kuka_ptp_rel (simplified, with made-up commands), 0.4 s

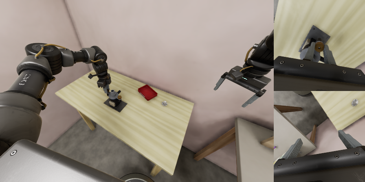R joints 131 26 -134 95 -63 34 -167, 558 -282 331, 0 0 -100, 64 77 0, 110. L joints 95 40 -113 71 -72 10 38, 595 411 124, 0 0 -100, 100 10 0, 26. Torso joints 797. Base. Camera 128 24 675, 68 21 -71, 30 -95 0

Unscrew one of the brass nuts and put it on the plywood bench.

R: PTP_REL {A1 0.20, A2 -0.04, A3 -0.04, A4 -0.17, A5 -0.13, A6 0.28, A7 -0.20}
L: PTP_REL {A1 0.87, A2 -0.20, A3 -1.31, A4 0.59, A5 0.58, A6 0.61, A7 51.98}
L: GRIP(16.2)
SET_torso({t1 -2.2})
